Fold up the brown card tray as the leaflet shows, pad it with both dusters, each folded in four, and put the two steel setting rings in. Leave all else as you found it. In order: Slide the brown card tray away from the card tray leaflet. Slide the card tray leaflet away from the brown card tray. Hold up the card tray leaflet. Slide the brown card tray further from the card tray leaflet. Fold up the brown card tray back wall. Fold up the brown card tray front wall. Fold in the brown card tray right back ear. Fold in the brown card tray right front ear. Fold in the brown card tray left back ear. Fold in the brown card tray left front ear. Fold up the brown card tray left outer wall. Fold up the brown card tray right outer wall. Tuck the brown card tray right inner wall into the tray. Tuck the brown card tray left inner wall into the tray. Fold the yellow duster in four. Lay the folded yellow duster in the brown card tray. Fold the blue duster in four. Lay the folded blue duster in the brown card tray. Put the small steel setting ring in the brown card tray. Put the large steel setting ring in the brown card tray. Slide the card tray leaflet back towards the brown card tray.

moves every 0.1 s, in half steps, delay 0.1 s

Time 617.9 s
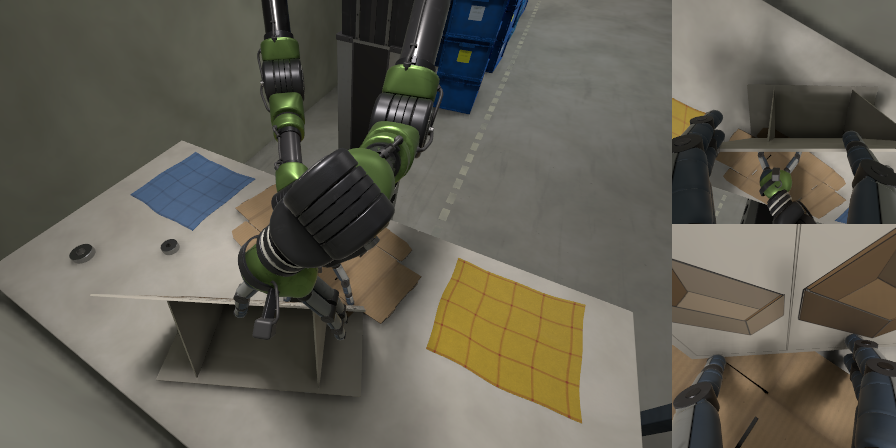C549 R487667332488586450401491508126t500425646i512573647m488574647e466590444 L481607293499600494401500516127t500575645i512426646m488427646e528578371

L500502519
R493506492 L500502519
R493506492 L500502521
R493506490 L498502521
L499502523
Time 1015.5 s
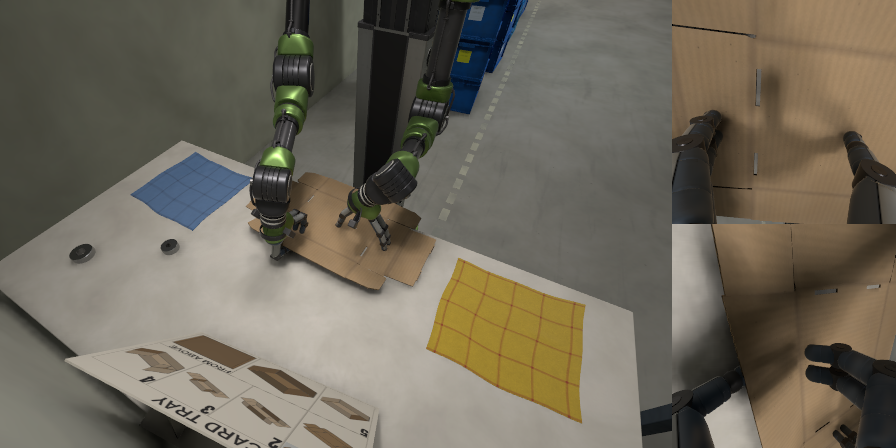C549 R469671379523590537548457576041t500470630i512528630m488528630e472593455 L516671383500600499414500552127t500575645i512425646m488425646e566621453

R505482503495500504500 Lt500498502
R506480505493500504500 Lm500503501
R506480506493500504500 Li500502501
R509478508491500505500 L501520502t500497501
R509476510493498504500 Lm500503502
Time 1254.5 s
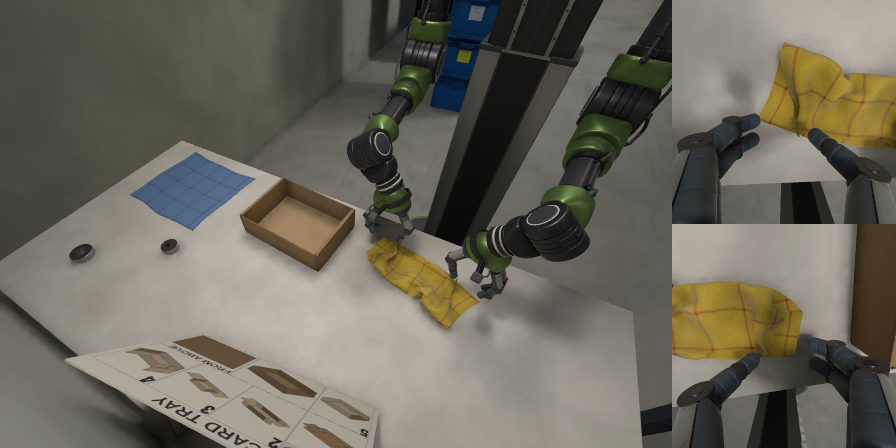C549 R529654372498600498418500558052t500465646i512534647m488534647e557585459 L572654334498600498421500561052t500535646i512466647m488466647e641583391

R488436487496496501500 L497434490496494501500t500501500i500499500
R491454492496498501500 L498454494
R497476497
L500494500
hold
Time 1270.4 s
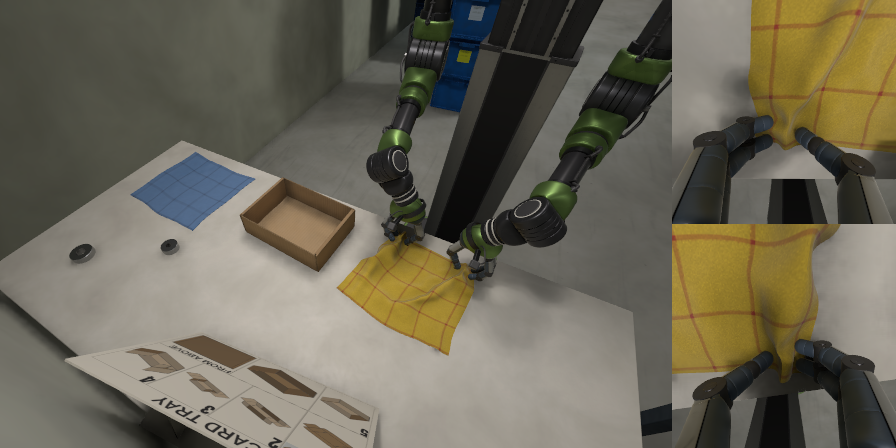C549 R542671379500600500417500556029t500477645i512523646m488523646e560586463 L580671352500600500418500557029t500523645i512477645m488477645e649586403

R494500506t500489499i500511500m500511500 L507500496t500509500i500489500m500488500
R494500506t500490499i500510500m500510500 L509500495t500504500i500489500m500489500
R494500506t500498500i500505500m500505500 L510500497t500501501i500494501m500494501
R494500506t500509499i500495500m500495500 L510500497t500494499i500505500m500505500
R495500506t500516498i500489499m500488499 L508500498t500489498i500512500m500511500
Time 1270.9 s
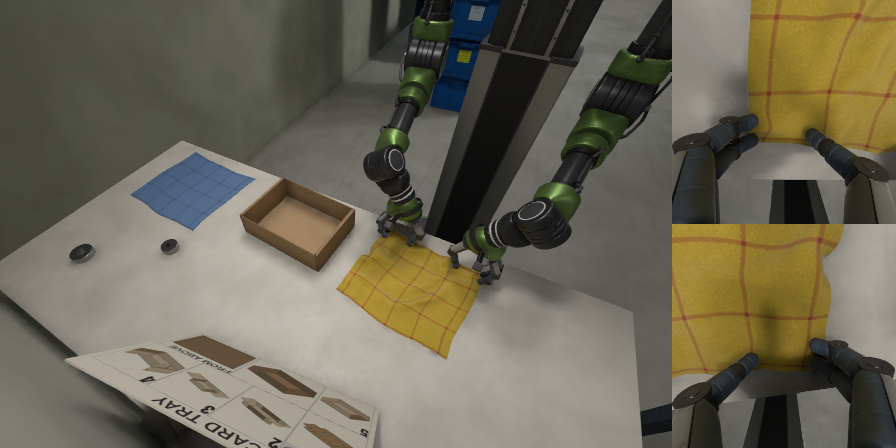C549 R540671380500600500417500556054t500465645i512536646m488536646e560586463 L582671351500600500418500557050t500531645i512464646m488465646e650586403

R495500506t500515497i500487499m500487499 Lt500488497i500513499m500513499
Rt500509498
Rt500490503i500505502m500505502 Lt500510502i500495501m500495501
R502492499 L500492500i500491502m500491502
R503482501m500508501 L502482499i500490502m500489502
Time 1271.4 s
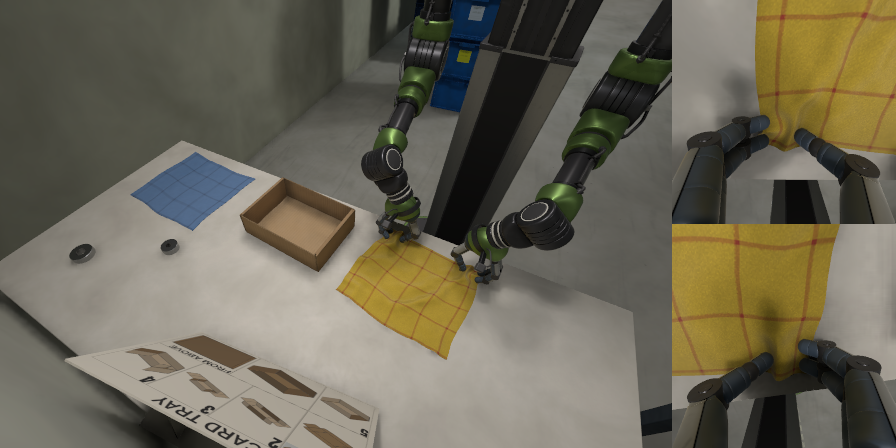C549 R539671380500600500417500556035t500474644i512526646m488526646e560586464 L583671351500600500418500557035t500525644i512474646m488474645e650586403

R501470502i500504500 L503470501m500494501
R499458503 L504458501i500499500m500499500
R499446503m500501500 L504444501i500502500m500502500
R499434503m500499500 L504434499
R499424503m500499500 L504426499
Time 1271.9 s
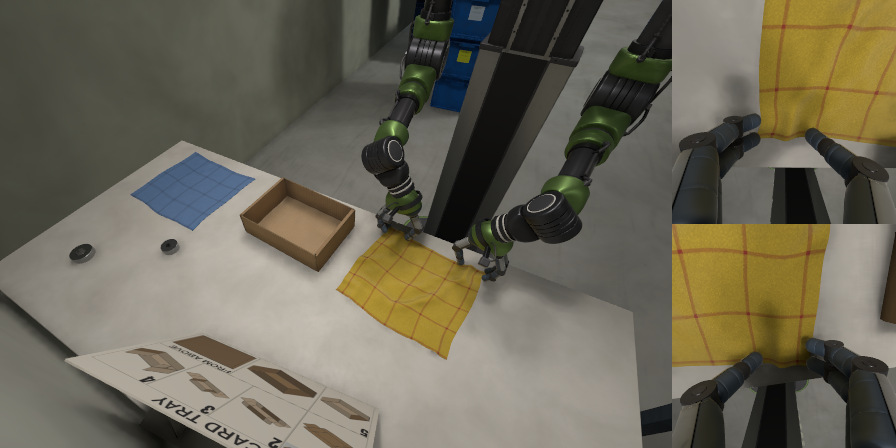C549 R539665380500600500417500556047t500468646i512532646m488532646e561586466 L583665351499600500418500557048t500532645i512467647m488467647e651586405

R499420504i500499500 L504422499
R499426504 L502426499
R499436504 L503434501
R499450503 L503450501
R499462503 L504462501
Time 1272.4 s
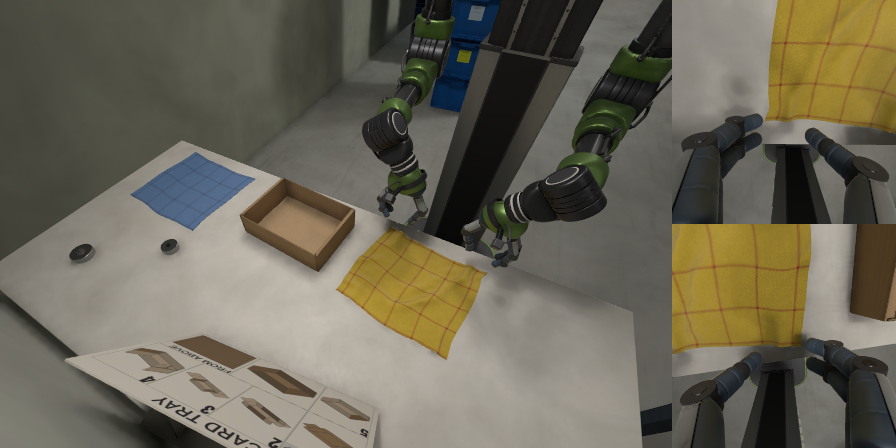C549 R539647381500600500417500556046t500468646i512531646m488531646e562586468 L584647350499600500418500557047t500532645i512469647m488468647e653586407

R499478503 L503478501
hold
hold
hold
hold
L503500503 B501501500
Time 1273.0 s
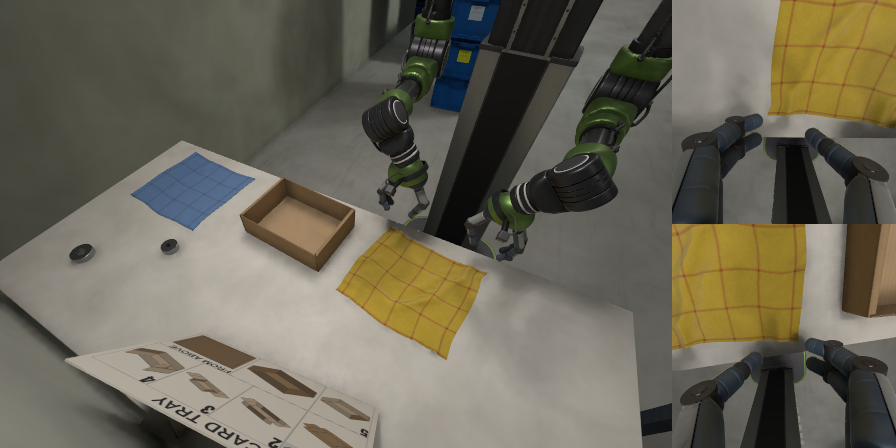C549 R539644381500600500417500556046t500468646i512531646m488531646e562586468 L584644350500600500418500557047t500532645i512469647m488468647e653586407

L504500507 B503501500
L507500510 B505500500
L511500513 B507500500
L512498517 B510500500
L515498522 B512500500
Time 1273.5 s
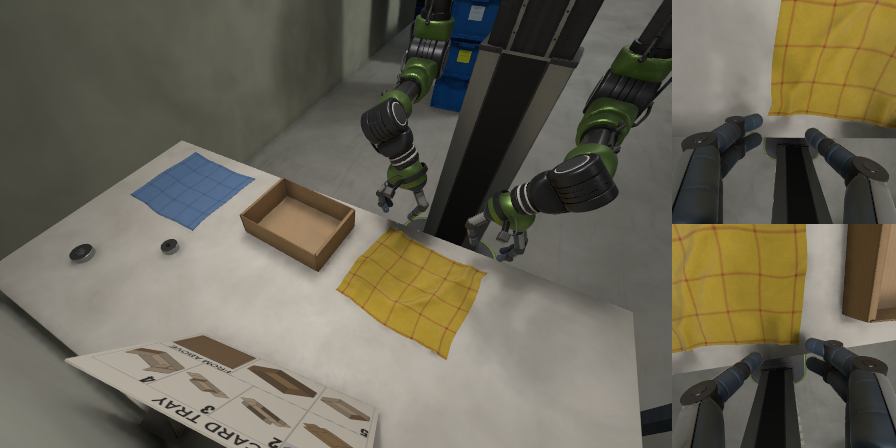C549 R537644378500600500417500556046t500468646i512531646m488531646e561586466 L584644350500600500418500557047t500532645i512469647m488468647e653586406

L518498524 B513500500
L520500529 B514500500
R503498501 L522498531 B515500500
L523500533 B515500500
L523500533 B516500500
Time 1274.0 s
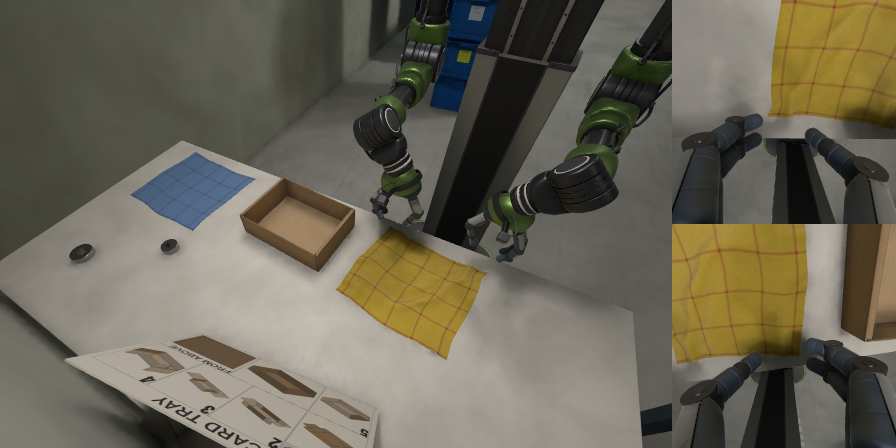C549 R533644372500600500417500556046t500468646i512531646m488531646e556586460 L584644349500600500418500557047t500532645i512469647m488468647e654586406

L524500535 B516500500
L523498533 B516500500
L523500533 B516500500
L522500531 B515500500
L520500529 B514500500
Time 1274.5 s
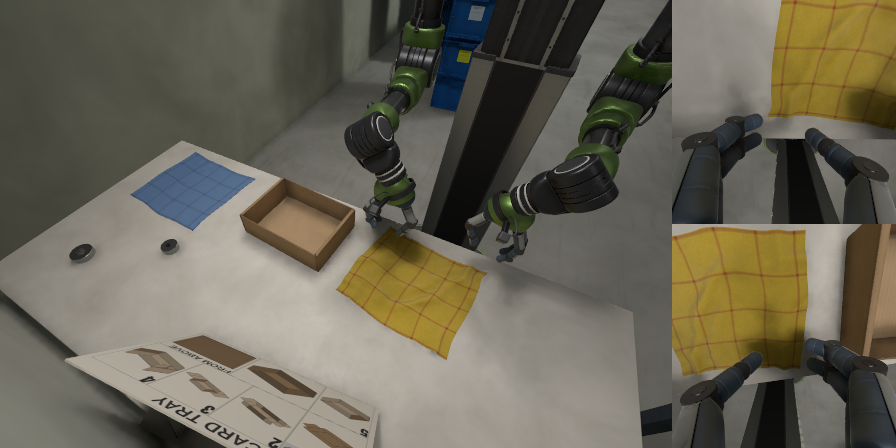C549 R528644365500600500417500556046t500468646i512531646m488531646e552586453 L584644349500600500418500557047t500532645i512469647m488468647e655584405

L519498527 B513500500
L516498524 B511500500
L515500520 B509500500
L512500517 B507500500
L509498514 B505500500
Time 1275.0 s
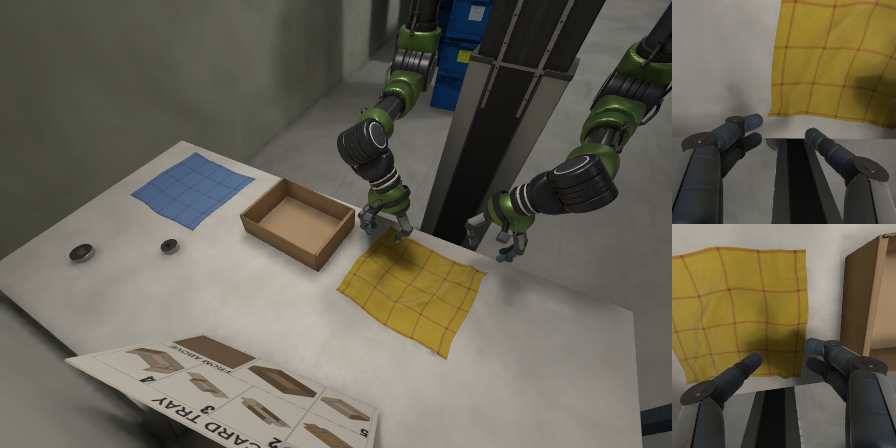C549 R525644361500600500417500556046t500468646i512531646m488531646e549586448 L584644349500600500418500557047t500532645i512469647m488468647e655583405

B503500500
L504498505
hold
hold
hold
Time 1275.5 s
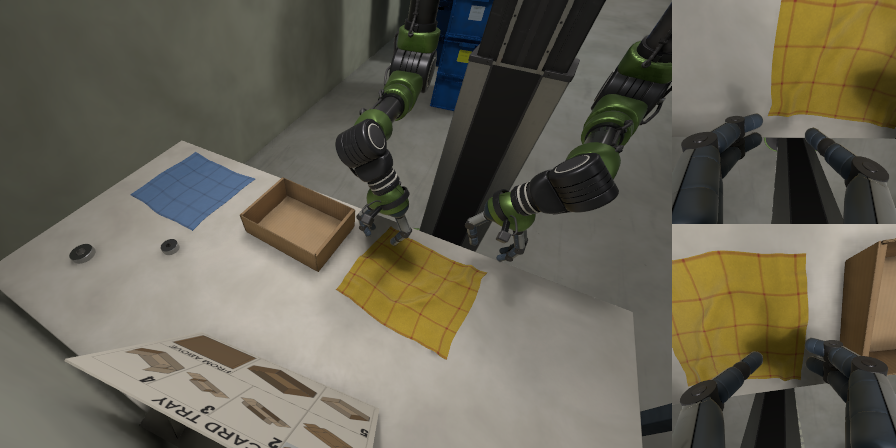C549 R525644360500600500417500556046t500468646i512531646m488531646e548586447 L584644350500600500418500557047t500532645i512469647m488468647e656583405

hold
R493502479t500499500i500501500m500501500 L494502506t500501501i500499500
R487506458 L488506510
R482508443 L483510514t500501500
R483510440t500499500i500501500m500501500 L479512513t500501500m500499500
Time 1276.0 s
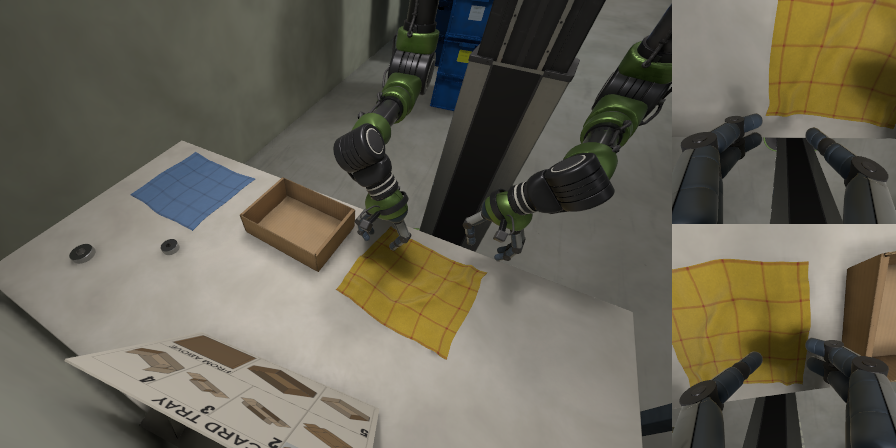C549 R523645354500600500417500556048t500467646i512532646m488532646e545586442 L582645351500600500418500557048t500533646i512468647m488468647e656583404

R486512443 L478514515
R491514446 L478514515
R495516451 L476516518500500500500
R498516454 L474516519
R501518456498502501500 L473518519
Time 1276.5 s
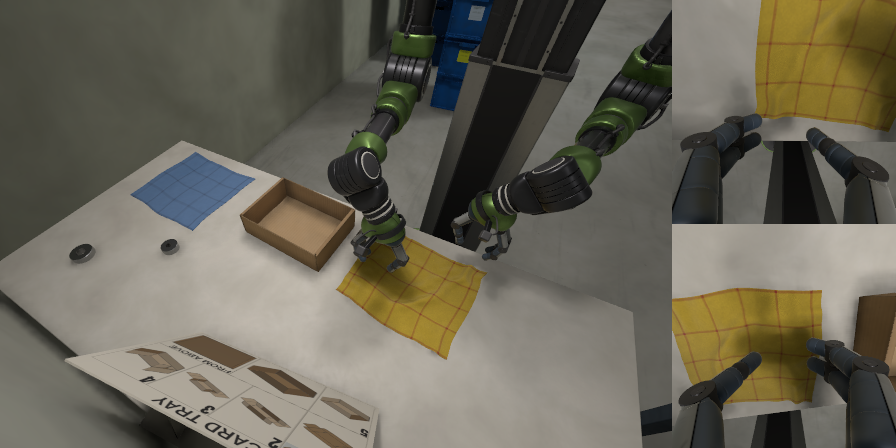C549 R521648342500600501417499556049t500467646i512532646m488532646e541584431 L577648354500600500418500557049t500533646i512468647m488468647e656584401

R504520455 L471520520500502500500
R507522456500502500500 L471524522
R509524455500502500500 L470526524500502500500
R510526457 L468526525500502500500
R512528458498502501500 L466528525
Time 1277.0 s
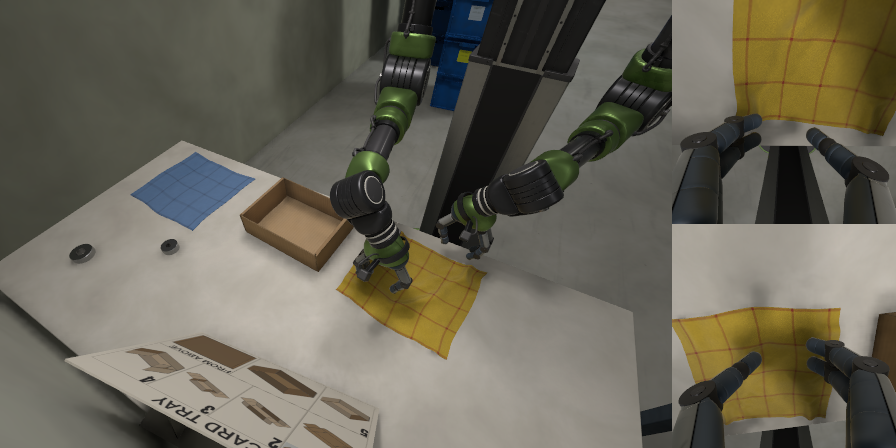C549 R522654332500600501418499557049t500467646i512532646m488532646e538581421 L570654358501600500418501558049t500533646i512468647m488468647e654584397

R515528462499502503500 L466530525498502501500
R520530462501502502500 L464532526
R524532463501502502500 L463532529500502500500
R523532467 L465532528500502500500
R519522479498502501500 L475522520
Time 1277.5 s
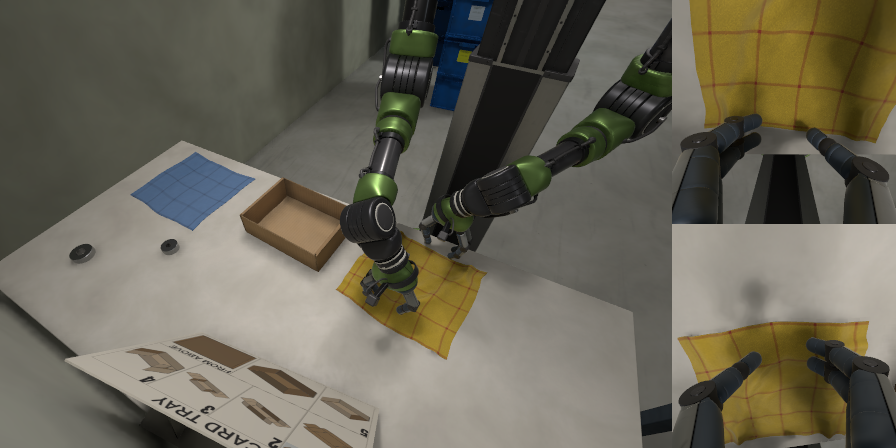C549 R526661324499600502419498559049t500467646i512532646m488532646e537577411 L562661364501600499419502559049t500533646i512468647m488468647e650585392

R510510491
hold
hold
hold
hold
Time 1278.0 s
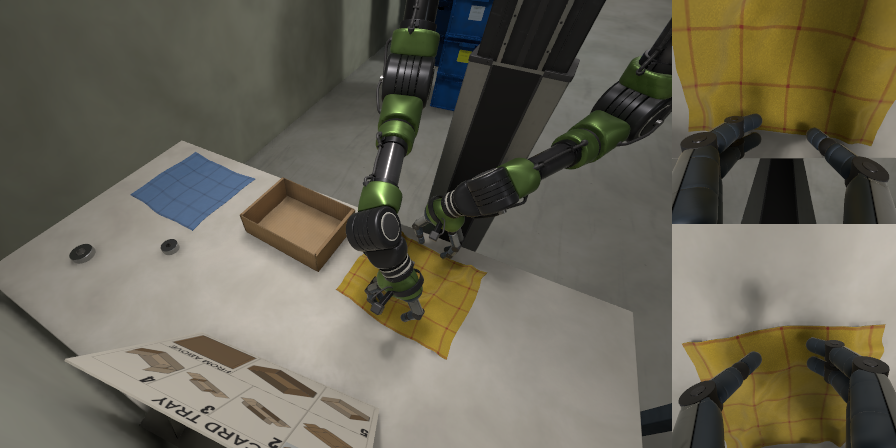C549 R528662322499600501419498559049t500467646i512532646m488532646e537577410 L560662365501600499419502559049t500533646i512468647m488468647e650585392

hold
R499500503 L500500500
L498500501
R499498503
hold
hold
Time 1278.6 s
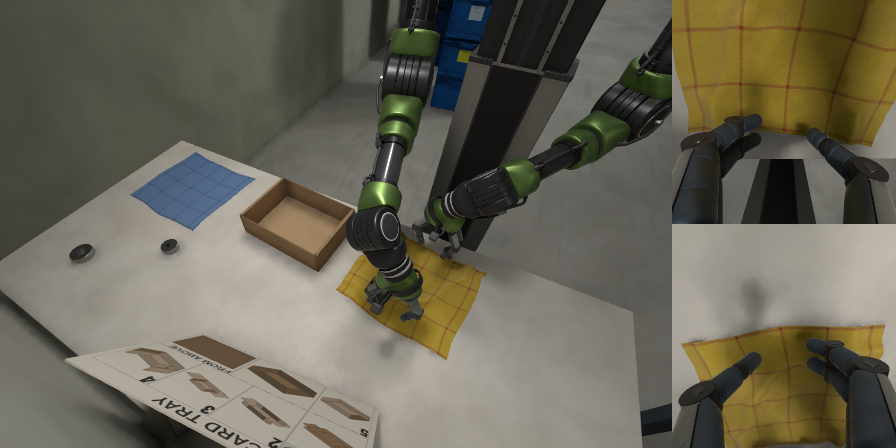C549 R527662322499600501419498559049t500467646i512532646m488532646e537577410 L560662365501600499419501559049t500533646i512468647m488468647e649585391

hold
R501506502 L501508502
R501516502 L501516502
R501524502 L501524502
R501528502 L501528502
R501530502 L500530500
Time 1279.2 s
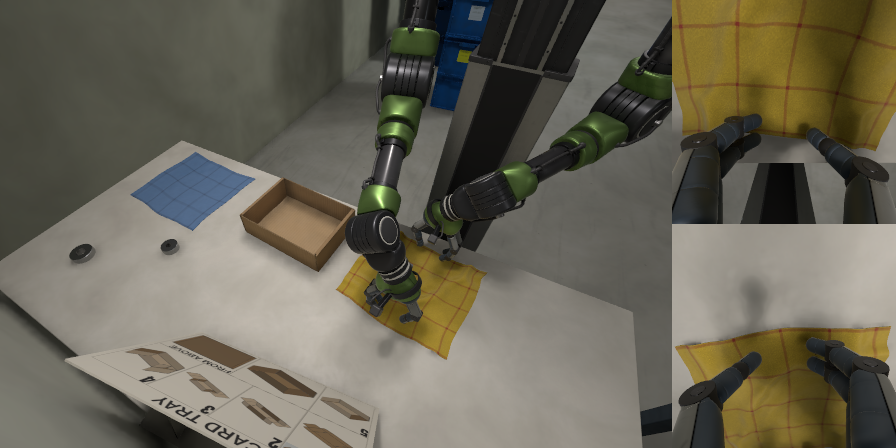C549 R527665322499600501419498559049t500467646i512532646m488532646e537576409 L560665365501600499419502559049t500533646i512468647m488468647e649586391

R503530501 L501530502
R503526503 L501528502
R503522503 L501524502
L501514502
R499508504
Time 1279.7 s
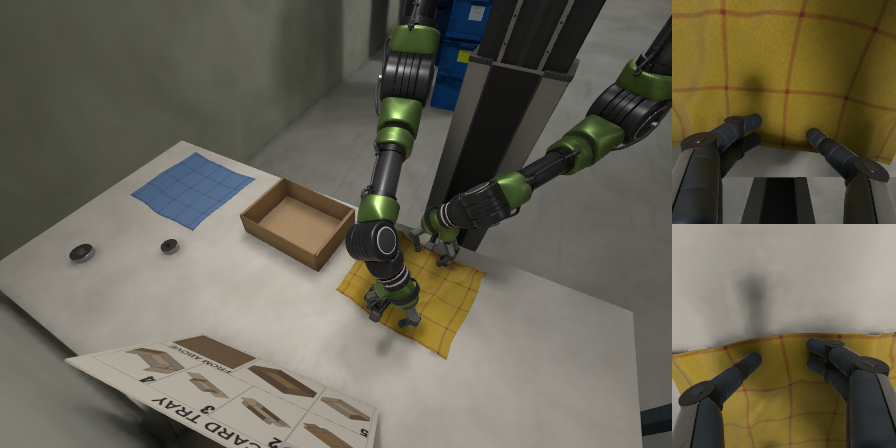C549 R528671322499600500419499559048t500467645i512532646m488532646e536574405 L560671365501600499419501559049t500533646i512468647m488467647e647586390

Lt500501500
hold
Rt500499500 Li500499499
hold
R501506504
Rt500500501i500499500m500499500 Lt500499500i500501500m500502500
Rt500503500i500498500m500497500 L501506502t500497500i500503500m500503500
R503506501t500508499i500494499m500493499 L499506503t500492499i500506500m500507499
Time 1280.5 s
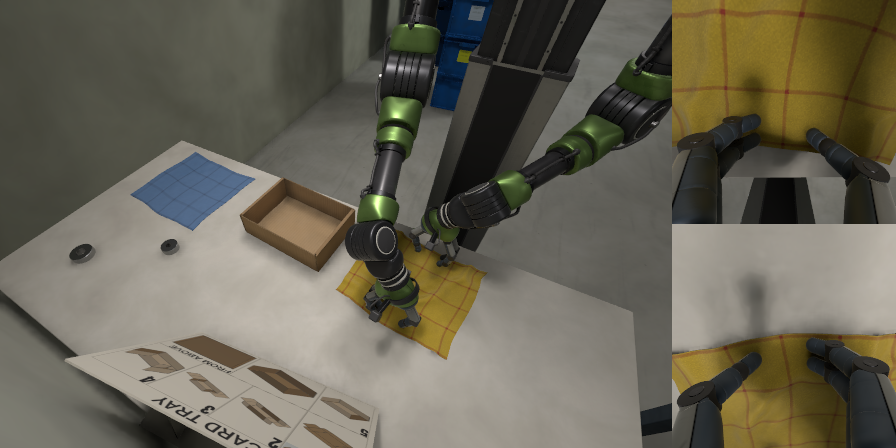C549 R528671322499600500419499559048t500467645i512532646m488532646e536574405 L560671365501600499419501559049t500533645i512468646m488468646e646586390

Rt500513497i500490498m500490498 L497506505t500487497i500510498m500511498
R504506501t500513497i500490498m500490498 Lt500487497i500510498m500511498
R505504503t500510498i500491499m500492499 L497504505t500490498i500509499m500509499
R506502500t500507499i500493499m500493499 L497502505t500493499i500507500m500507500
R506502500t500505500i500494500m500494500 L497502505t500495500i500505500m500505500
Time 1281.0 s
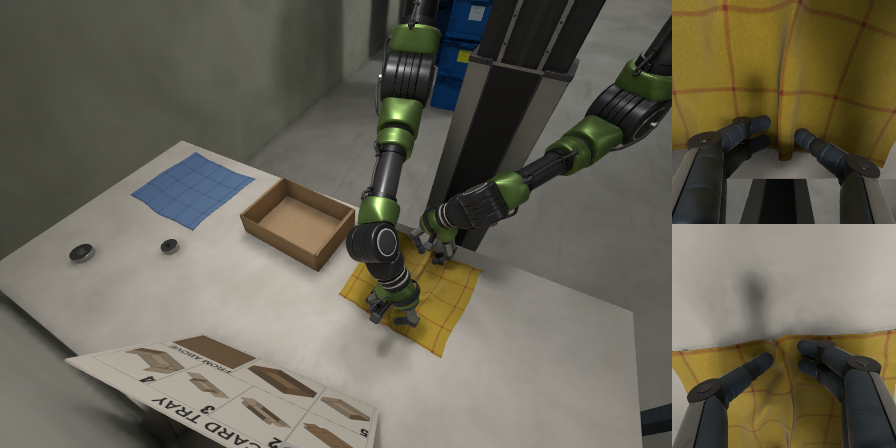C549 R528672322499600501419498559021t500482642i512520644m488520644e536574404 L559672365501600499419501559021t500518642i512480644m488480644e646586390

R506502500 L497502505
R506500500t500502500i500497500m500497500 L497502505t500500501i500501501m500502501
Rt500501501i500498501m500498501 L497502505m500501501
R504502499 L497502505t500501501
R504502499i500499501 L497502505
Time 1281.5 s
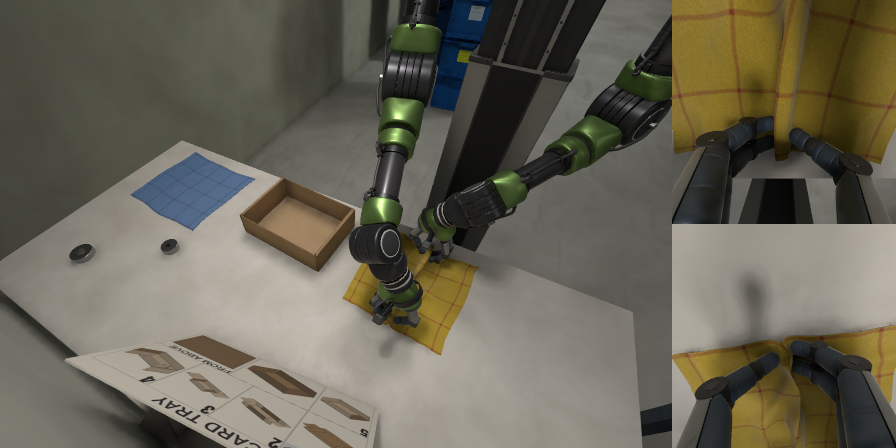C549 R529672321498600501419498559011t500487642i512515644m488515644e536573404 L558672366501600499419502559014t500515643i512483645m488484645e646586389

R506502498t500504500i500496500m500496500 L497504505t500496500i500504500m500503500
R506502500 L497504505t500493498i500506499m500506499
R506502500t500505499i500495499m500494499 L497504505t500493498i500506499m500506499
R504502501t500505498i500495499m500495499 L497502505t500494498i500505499m500506499
R504502501t500505498i500495499m500495499 L497502505t500496499i500504499
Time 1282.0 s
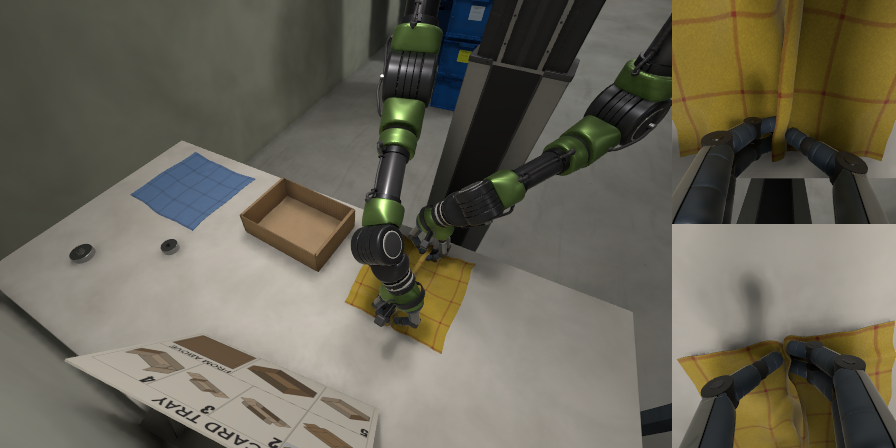C549 R530672320498600501419498559002t500491642i512510644m488510644e536573403 L557672367501600499419502559002t500508641i512489644m488490644e645586389

R506502500i500496499 L497502505t500496499i500504499m500504499
R506500500t500504499i500496499m500497499 L497502505
R506500500m500497499 L497502505t500496499i500503500m500504500
R506500498 L497500505
R506502498i500496499m500496499 L497502505
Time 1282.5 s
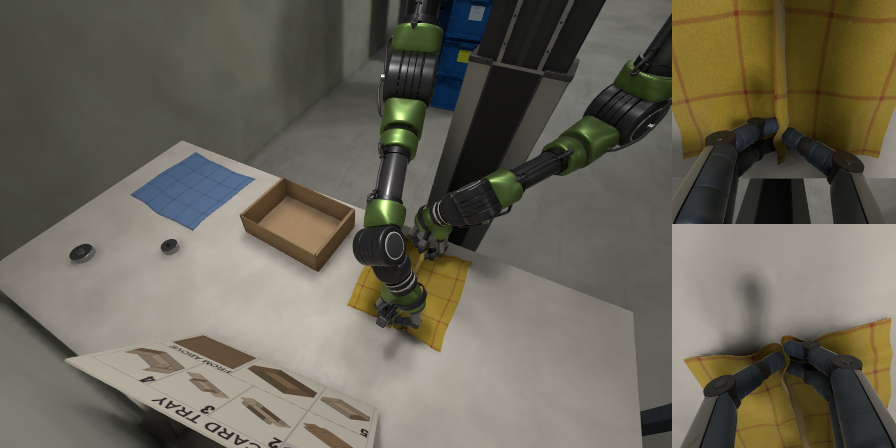C549 R531672320498600501419498559000t500493642i512508644m488508644e537573402 L557672367501600499419501559000t500507642i512491644m488491643e645586389

L497502505t500495498i500504499m500504499
Lm500505499
Rt500504498i500495499
Li500504499
hold
Li500505499
hold
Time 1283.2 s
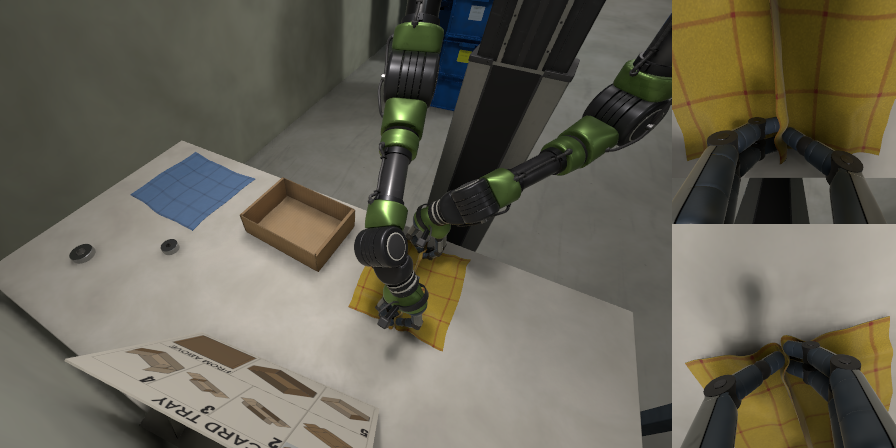C549 R531672319498600501419498559000t500493642i512508644m488508644e537572402 L556672368501600499419501559000t500507642i512492645m488493644e644586389

Lt500494498
R501490504 L503492501
R501474504499498498500 L503476501
R500460506t500505499 L503462503500498500500t500494498i500505498m500505498
R501452508499496498500 L506452506
R500450513m500496499 L507450508501496502500i500505498m500506498
R499448511t500506498i500494498m500495499 L507448508t500494497
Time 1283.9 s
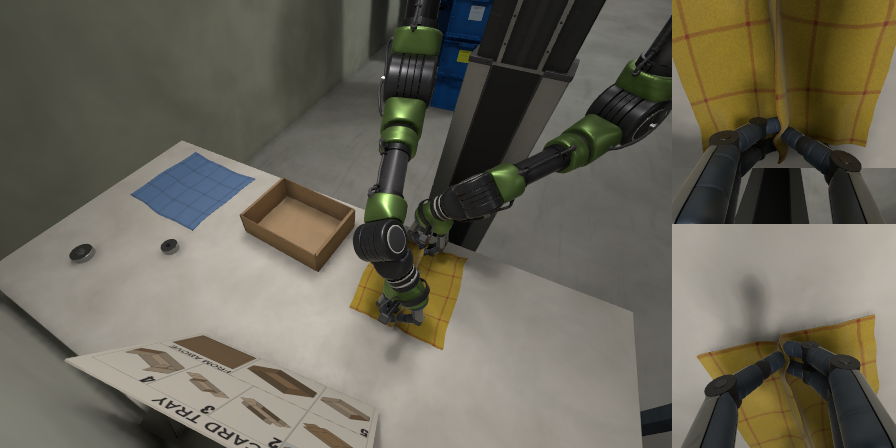C549 R531665320499600500418499558000t500493642i512508645m488507644e538576408 L556665368501600499419501558000t500506643i512493645m488493645e648586390

R498448513499498498500 L507450508503496501500
R496448514 L505448509t500493497
R495446518500498500500t500507497m500494498 L504446511
R495442523500498500500i500493498 L504442518
R493438532 L503438524i500506498
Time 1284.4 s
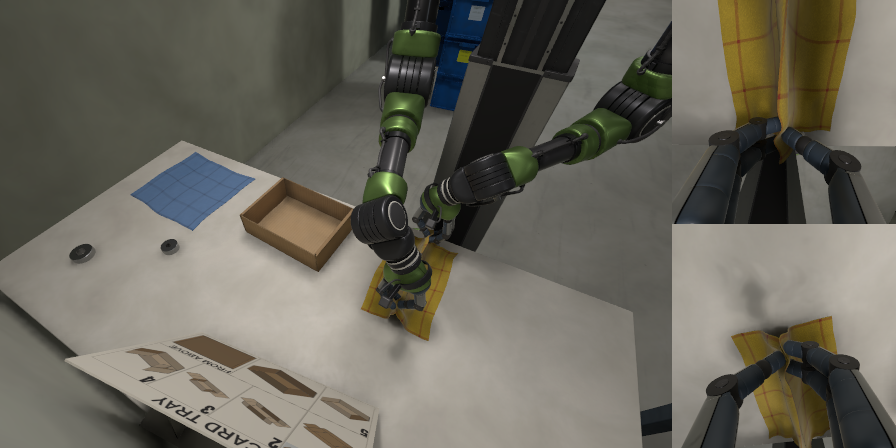C549 R531655323500600500418500557000t500493643i512508645m488507645e539578414 L557655369500600500418500557000t500506643i512493645m488493645e651585391

R493434538 L502434533
R491434545 L499434538
R492436549 L499436544
R490444549 L497444545
R492452547 L497452543
